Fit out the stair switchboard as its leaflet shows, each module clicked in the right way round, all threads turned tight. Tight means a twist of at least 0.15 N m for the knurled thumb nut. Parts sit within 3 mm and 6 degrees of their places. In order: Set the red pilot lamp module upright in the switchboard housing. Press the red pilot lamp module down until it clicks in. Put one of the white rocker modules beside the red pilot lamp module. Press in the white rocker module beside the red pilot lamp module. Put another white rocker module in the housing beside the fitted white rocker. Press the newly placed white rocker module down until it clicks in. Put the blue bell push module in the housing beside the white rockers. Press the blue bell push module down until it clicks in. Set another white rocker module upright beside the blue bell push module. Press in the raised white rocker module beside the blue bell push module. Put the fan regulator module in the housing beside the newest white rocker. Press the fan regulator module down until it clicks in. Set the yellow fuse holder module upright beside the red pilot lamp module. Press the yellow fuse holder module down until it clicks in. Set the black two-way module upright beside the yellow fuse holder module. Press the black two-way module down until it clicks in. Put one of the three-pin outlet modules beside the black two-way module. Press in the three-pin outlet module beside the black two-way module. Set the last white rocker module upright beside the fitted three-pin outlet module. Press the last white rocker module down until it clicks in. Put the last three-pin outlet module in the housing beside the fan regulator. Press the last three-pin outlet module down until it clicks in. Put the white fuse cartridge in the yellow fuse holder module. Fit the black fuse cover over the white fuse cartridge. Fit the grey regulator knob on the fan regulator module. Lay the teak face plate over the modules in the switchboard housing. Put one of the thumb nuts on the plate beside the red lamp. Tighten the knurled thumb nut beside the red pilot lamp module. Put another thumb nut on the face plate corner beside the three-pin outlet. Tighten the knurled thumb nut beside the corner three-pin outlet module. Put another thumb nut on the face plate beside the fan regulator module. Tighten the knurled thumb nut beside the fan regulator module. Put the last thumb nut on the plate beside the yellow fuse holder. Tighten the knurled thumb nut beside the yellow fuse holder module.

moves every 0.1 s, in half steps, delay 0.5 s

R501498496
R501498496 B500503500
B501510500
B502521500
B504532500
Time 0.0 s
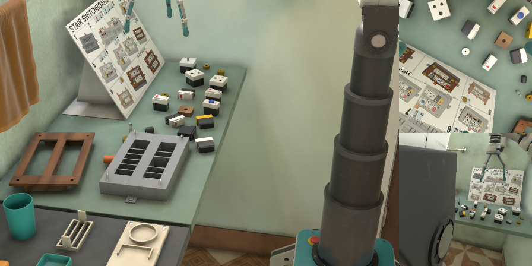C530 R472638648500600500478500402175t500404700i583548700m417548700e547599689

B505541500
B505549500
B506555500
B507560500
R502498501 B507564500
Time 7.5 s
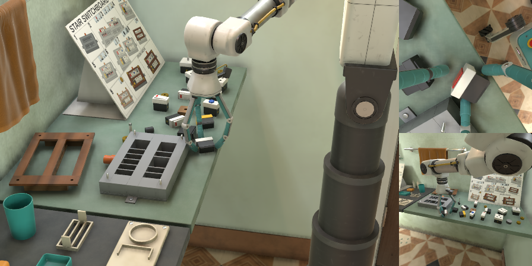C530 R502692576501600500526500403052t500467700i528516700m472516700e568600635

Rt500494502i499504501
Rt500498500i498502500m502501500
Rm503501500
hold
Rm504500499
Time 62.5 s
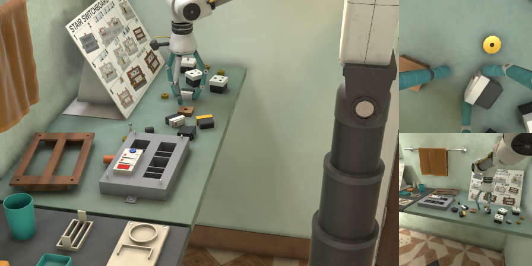C530 R487692643500600500529499596051t500470700i528518700m472517700e575589642

R495400468480498503500i496498499m504498499
R489424438459496506500i495498499e508464514
R484456408441494509500m505499499
R478482391427494513500m505499499
R476498379420494514500
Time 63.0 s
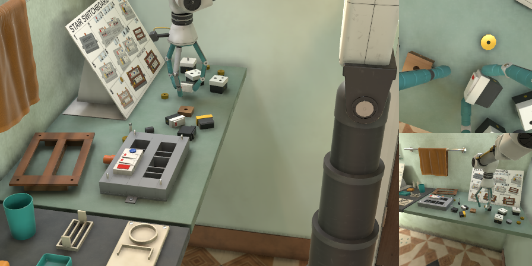C530 R487683643500600501529499596050t500470700i528516700m473517700e576585644

R472504376418494518500i495499500
R473506374417494520500
R473508374417496520500i494499500m506499500
R474512372417496520500
R475514370419496521500
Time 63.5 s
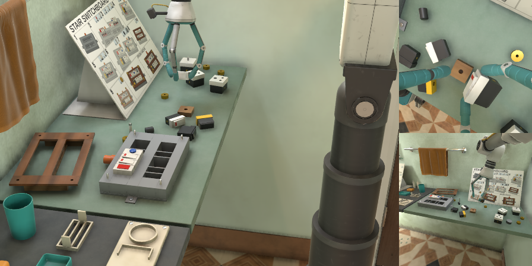C530 R485669628496596471526529592049t500470700i527515699m473515699e578579646

R475514375424498520500i494498499m506499499
R477518386432498517500i494498498
R486528420453500512500
R494538455474500507500m507499498
R500538483i494499499
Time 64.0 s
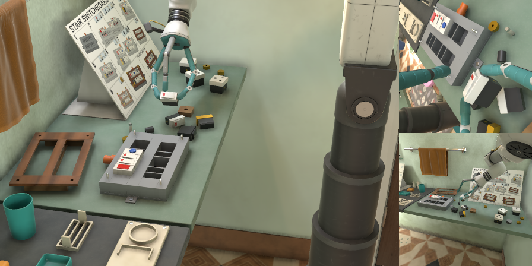C530 R478668598487560421514580559049t500470700i527515700m473515700e573592640

R503530493i493500499
R503518497
hold
hold
Rm507500499
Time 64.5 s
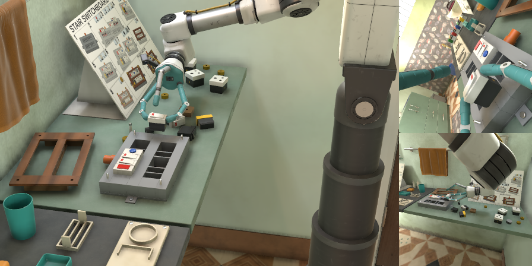C530 R473670577483520404504598520048t500470700i527514700m473515700e563611625

Ri492500498
hold
Rt500494500i497504499m502504499
Rt500493500i499505499m500506499
Ri500506500m499507500
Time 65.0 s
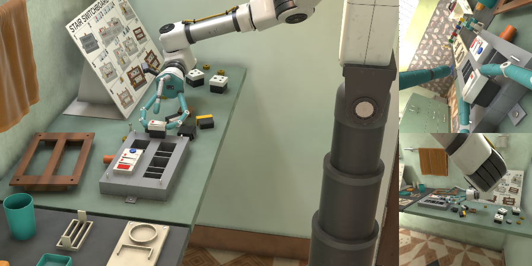C530 R473675576483518403503598517048t500470700i527514700m473514699e560613622

Ri501505500m498505500
Rm498503500
Ri502502500m498501500
Ri503499501m497498501
Ri503498501
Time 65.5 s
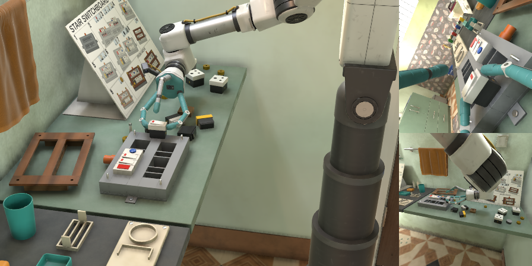C530 R473675576483518403503598518051t500466700i528515699m473515699e560613622

hold
hold
R502490507
R505476526
R506456534502500501500
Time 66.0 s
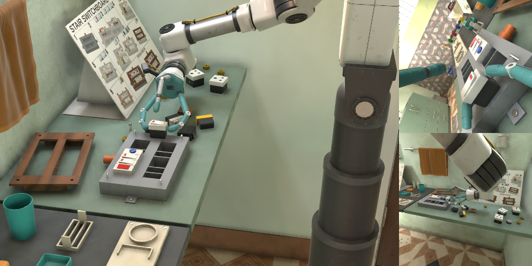C530 R473676576483518403503598518061t500463700i531521700m468520699e560613622

R508432529503498503500
R506428513515496512500t500506500i495496500m505497500
R504440500533492525500t500511500i490493500m510494500e542448552
R504460491548486538500t500504499i495497499m505497499
R503476486555480542500t500510498i487492497m513492497
R502486484558476544500t500503500i498499500m503498500
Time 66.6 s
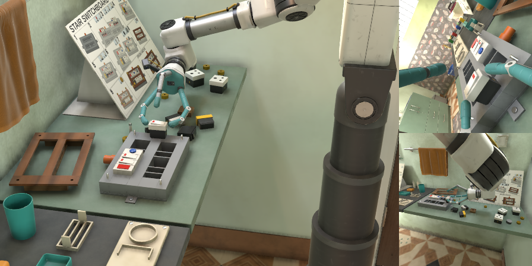C530 R473673579483518403503598518062t500463700i532519700m468519700e561612624

R500490483559472542500t500505500i493496499m506496499
R500488483558468539500t500499501i503502501m497502501
R500490483557466537500m498501501
R500490483557462535500
R503492482556458532500
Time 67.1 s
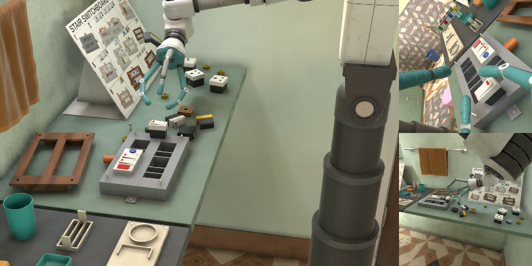C530 R474663581484535408487592537044t500471699i524514699m475515699e570601634

R501492481556456528500
R502494479555454523500
R500494478554452521500
R500494478554448516500
R500494478553446512500
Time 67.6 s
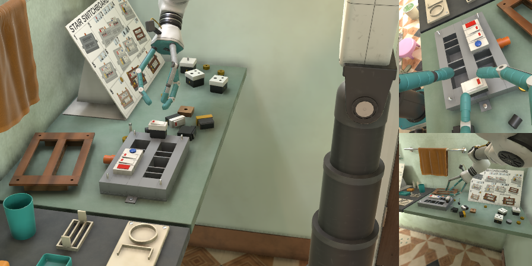C530 R474664579489570430448556564037t500475699i521512699m478512699e572594639

R500496478554446510500
R500496478554444505500
R500498478551444500500
R500498483541454499500
R500498489
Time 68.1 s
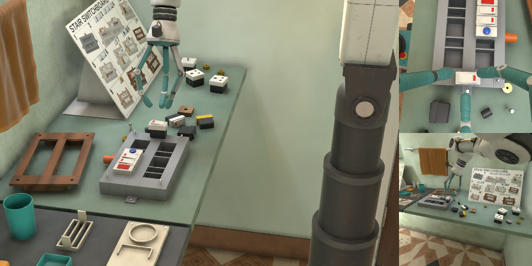C530 R475665578493590457421522558037t500475699i521512699m478513700e565594638

R502498494511490498500
hold
hold
R501498498500500500500
R503500497
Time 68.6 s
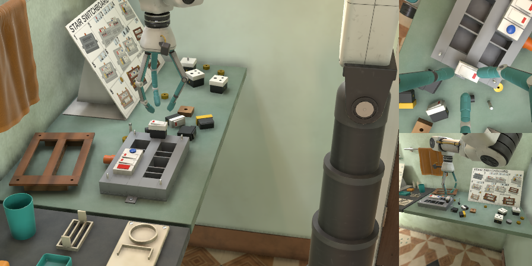C530 R475665576499600493403501525037t500475699i522512699m478513700e550597631

R504518495499498502500
R507538494
R505548493
R504546495
R501540496
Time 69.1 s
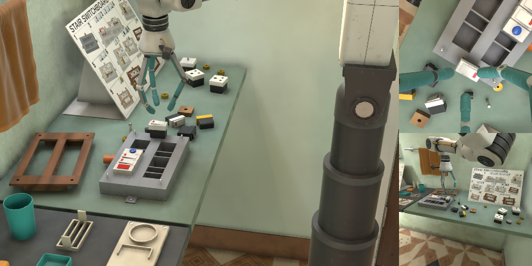C530 R475665576501600501401501517037t500475699i522512699m478513700e548597630

R501536496
R501522498
R501510498
hold
Rt500502500i498499500m503498500
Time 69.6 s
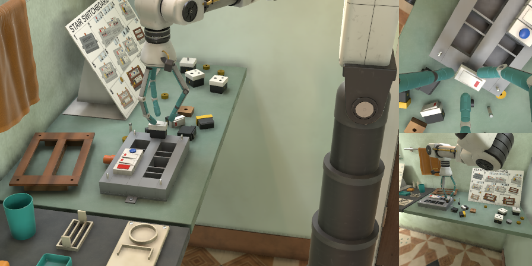C530 R475674575500600500401500516037t500475699i522512699m478513700e549600629

Rt500504500i494496500m505497500
Rt500504500i496498500
Rt500504500i496498500m505497500
Rt500504500i496498500m504498500
Rt500504500m501500499
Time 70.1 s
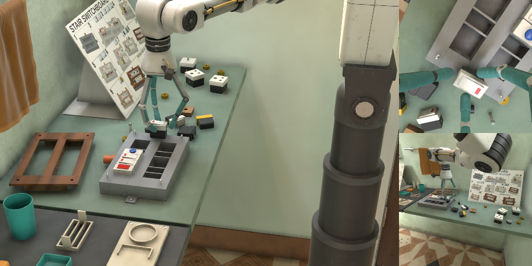C530 R475678575500600500401500516037t500475699i521512699m478512700e550602627

Rt500503499i496498499m506497498
Rt500509497i488493496m514492495
Rt500514495i481489492m522487492
Rt500515495i479489491m522488491
Rt500514495
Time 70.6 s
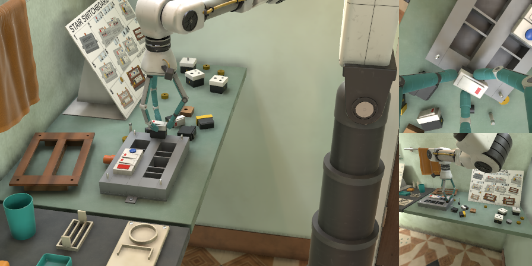C530 R475678575500600500401500516025t500481700i517510700m483509700e550602628

hold
hold
R494468487
R485444471499502502500
R460442437499504502500
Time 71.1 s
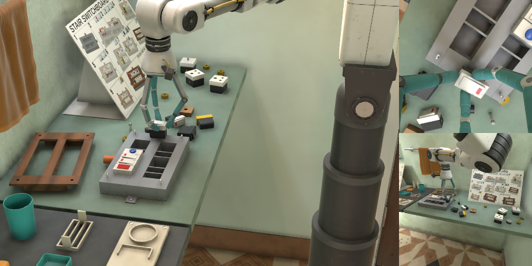C530 R475678575500600500401500516021t500483698i516508699m485508699e550602628

R443466410501506503500e425512445
R441496407501506503500t500512496i479491492
R452516424
R474516456501504503500
R491510479
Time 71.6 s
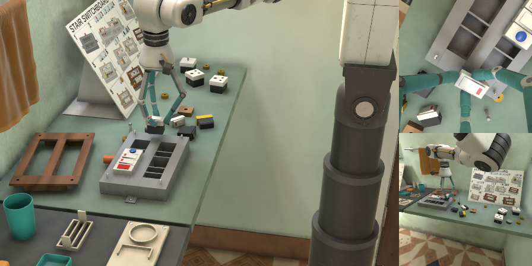C530 R473672573499600500401499517021t500484698i515508699m485508699e548601627

hold
R501500498499500502500
hold
hold
R503508499501496503500
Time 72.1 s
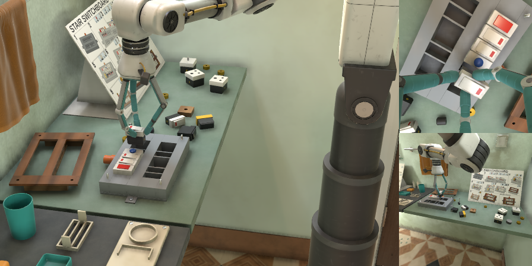C530 R463672558499600501402498520021t500484698i515508699m485508699e535605616

R503520499i478491491m522489491
R504526500501496503500
R503526499
R501524498
R501522496
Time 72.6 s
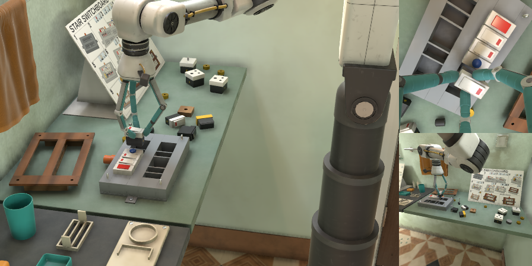C530 R463673557497600500402497521021t500484698i515509699m485508699e535605615

R501514496502500501500
hold
hold
hold
Rt500509497i483494494m517493494
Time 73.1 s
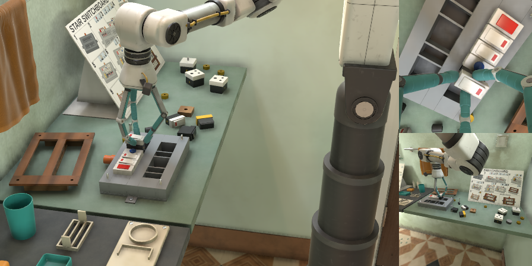C530 R463678558496600501402496519021t500484698i515509699m485508699e537607615

Rt500503499i494498498m506497498
Rt500499500i501500500m499500500
Rt500499500i501500500m499500500
Rt500498500i501501500m499501500
Rt500498500i501501500m499501500
Rt500497500i503502500m497502500
Rt500498500i503502500
Rm499501500
Rt500501500
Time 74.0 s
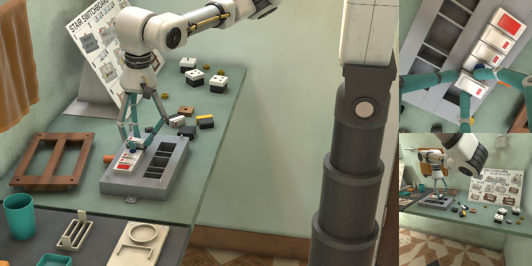C530 R463680558496600501402496519026t500481698i517510699m483509700e537608614

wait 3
R501488498498500495500
R500478500497500492500
R498468499t500498500m499501500
R498470499t500497501
R485478501t500497501i501501500
R468488505501500498500t500498501m499501500
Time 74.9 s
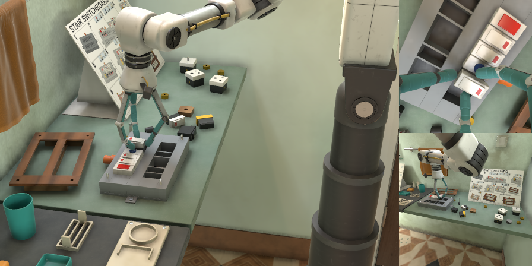C530 R463680558496600501402496519031t500480698i520511699m480511700e537608614

R457494507
R457498507
R473510505
R489522502
R497528501
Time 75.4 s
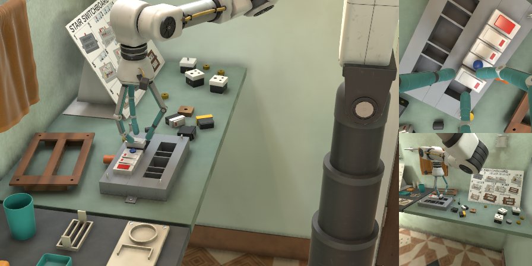C530 R462675558499600500402499519034t500477699i520512699m480512700e535606614

R502530501
R503532499t500498501
R503534499
R503532499
hold
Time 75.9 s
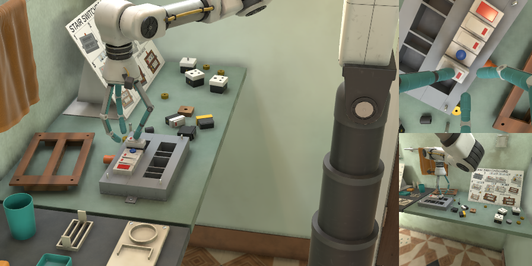C530 R455676559500600500402500519035t500477699i521512699m479512700e530605611

hold
R503498499
R503478503t500499502e504488519
R508460524
R516448553t500497500i503501500m498501500
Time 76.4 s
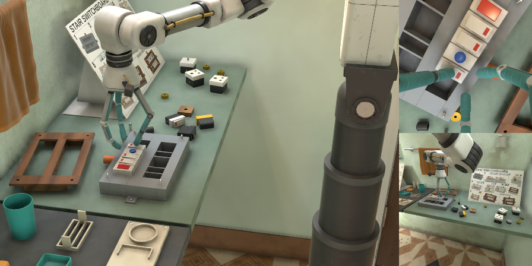C530 R455681559501600500402501519036t500476699i521512699m479512700e530606610

R529460592t500492499i507504500m493504500
R536478625499502502500t500487499i512507500m488507500
R540494646
R541498655500504500500
R541496655e576452570
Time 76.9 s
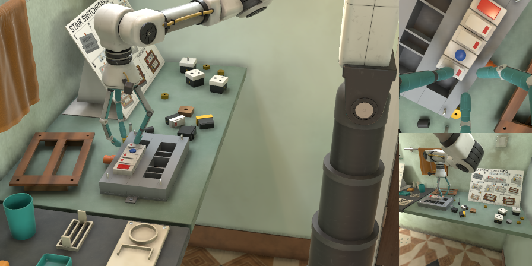C530 R455679560501600500402501519037t500475700i521512699m479512700e531605612

R542496653
R540496652500502500500
R540498652
R541498655
R542498653503502499500
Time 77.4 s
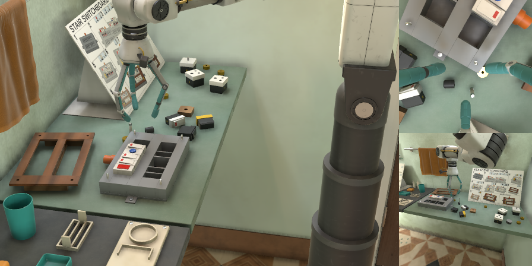C530 R462674587499600499402500520064t500461699i533519699m467519700e545598628

R541496655503504499500
R539496654
R541496655
R542498653500502500500e524468516
R544498654
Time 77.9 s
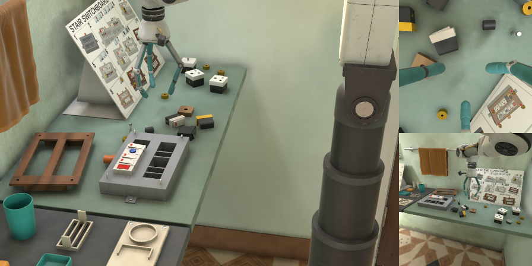C530 R470674621500600499402500521064t500461699i533519699m467519700e560588639

R542496653502504501500
R542496653
R540496648
R536498629502502501500
R530496601
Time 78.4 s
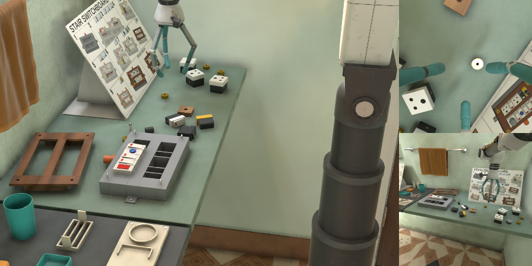C530 R479674655500600499403500523064t500461699i533519699m467519700e569581644

R520494561
R512496526
hold
hold
hold
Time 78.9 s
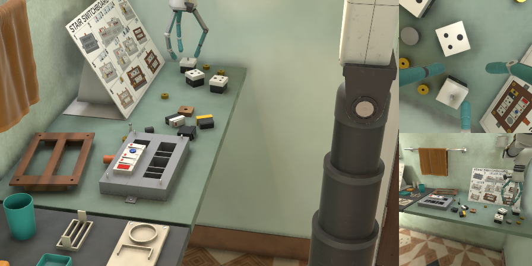C530 R487674685500600499403500525064t500461699i533519699m467519700e567579645

hold
hold
hold
R502494494
hold
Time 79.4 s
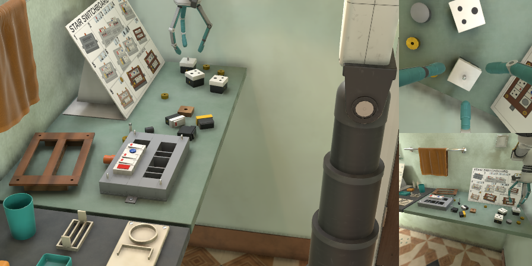C530 R490674696500600500403500525064t500461699i533519699m467519700e565579644

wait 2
R503496499500536500500
R502496501500570500500
R502496501500596500500
R502496501500602500500e481506495
R502496501500604500500
R500494500500606500500
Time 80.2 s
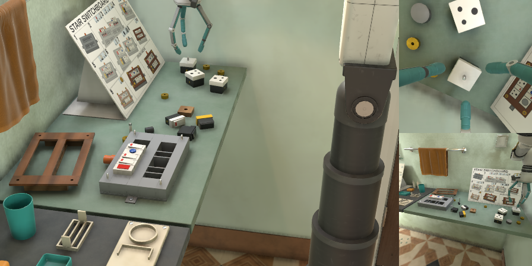C530 R490674696500600500403500525064t500461699i533519699m467519700e565579644

R500494500500606500500
R502496501500606500500
R504496501501604498500
R502496501503596499500
R503496499502568501500
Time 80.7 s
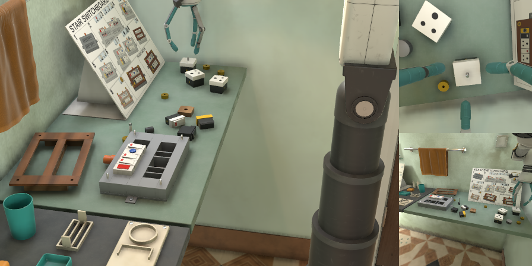C530 R490674697500600500443500582064t500461699i533519699m467519700e564579644

hold
hold
R501496496500502500500
hold
hold
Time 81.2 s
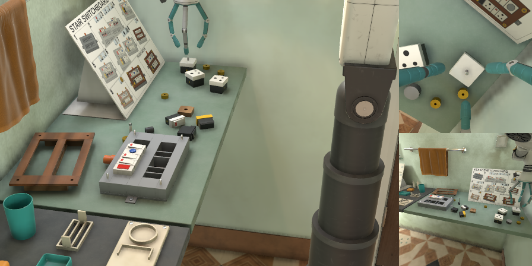C530 R490674698501600499510501600064t500461699i533519699m467519700e562581643

hold
R504512495
R504528495
R502540494e473516486
R501542496
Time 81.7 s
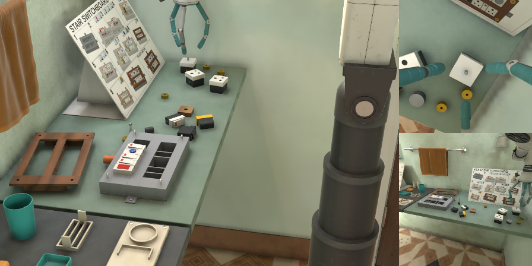C530 R489674698500600500525500597064t500461699i533519699m467519700e562582643

R501542496502498501500
R502542494
R504528495
R504512495
hold
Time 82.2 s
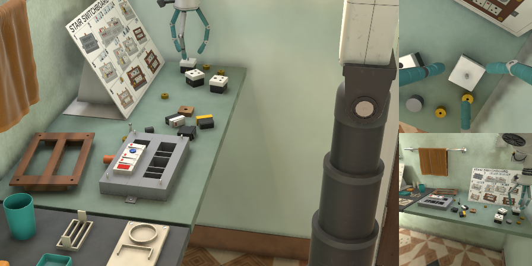C530 R490678698500600499525500597064t500461699i533519699m467519700e561583642

Rt500503500i498499500m503498500
Rt500508500i493496500m507496500
Rt500512500i490494500m511494500
Rt500511500i490494500m510494500
Rt500501500i498499500m503498499
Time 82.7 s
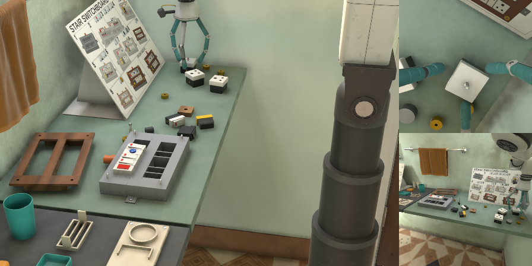C530 R489686698500600500524500597064t500461699i533519699m467519700e558586640

Rt500504498i490495497m511495496
Rt500511496i480490494m520490493
Rt500516495i476488492m524487492
Rt500514495i476489492
Rt500513496m524488492
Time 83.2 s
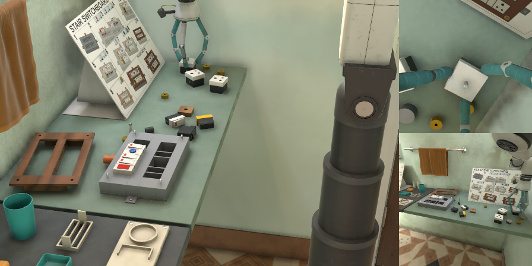C530 R490686698500600500524500597047t500473700i528515700m473515701e558586640

Rt500512497
hold
hold
hold
hold
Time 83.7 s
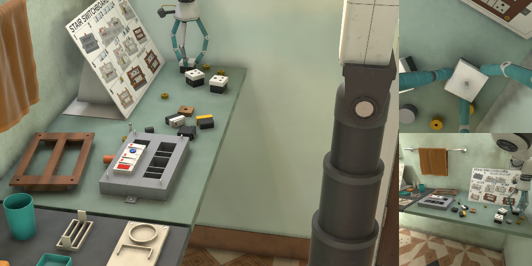C530 R489686698500600500524500597044t500475697i527514699m473513699e558586640

hold
hold
Ri476490493m525490492
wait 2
R504462495
R504430491
R499404474500492500500
R495406447500482500500
R484432408500468500500
R478464374500458500500e540480513
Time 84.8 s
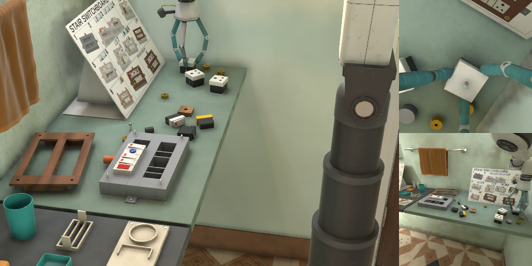C530 R489686698500600500524500597044t500474698i527514699m474513699e558586640

R474486351498450499500
R474494344497446501500
R473498342497446501500
R472498344499446502500
R472498344500446500500
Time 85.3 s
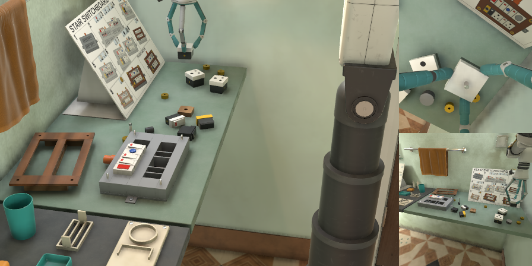C530 R488670690500600501515499599044t500475698i527514699m474513699e568580645

R472496344500446500500
R470496343498446499500t500511497i475491492m526490492e467524485
R472496344498446499500
R470496343500446500500
R472498344500446500500
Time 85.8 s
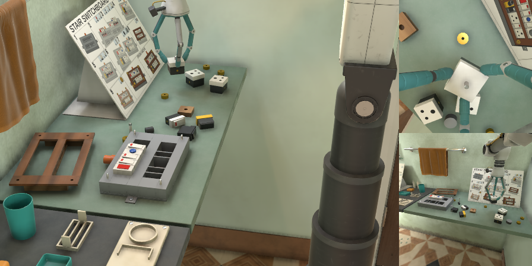C530 R481669655499600501473499596044t500474698i527514699m474513699e572579645

R472498344499446502500
R471498346499446502500
R472498344500446500500e432536459
R472496344500446500500e424532452
R471496346500446500500e422530447
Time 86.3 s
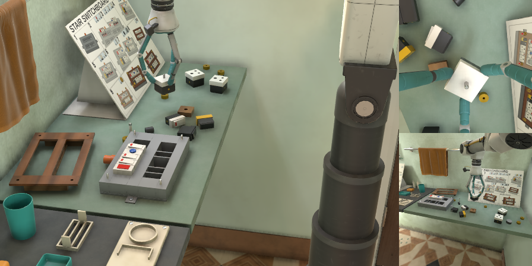C530 R474669621499600501436499577044t500475698i527514699m474513699e565585642

R472498350500450500500e424530441
R478510374502458501500e437528446
R483520406501468503500m527491492
R494520444499480502500
hold
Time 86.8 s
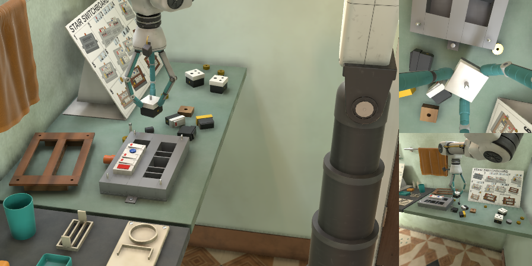C530 R467669588498600500411498546044t500475698i527514699m474513699e551594633

hold
R501498496500500500500
hold
Rt500510498i474491492
R502504501
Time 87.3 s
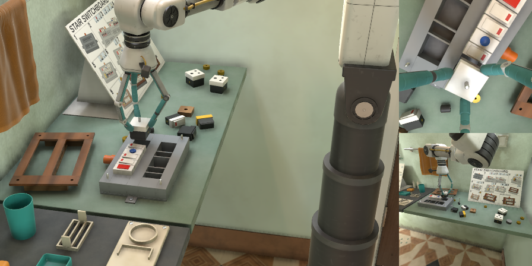C530 R463672566498600501402498521044t500475697i527514699m474514699e538600622

R501516503501502503500
R501526503
R500528500
R500526500
R501522498i473492492
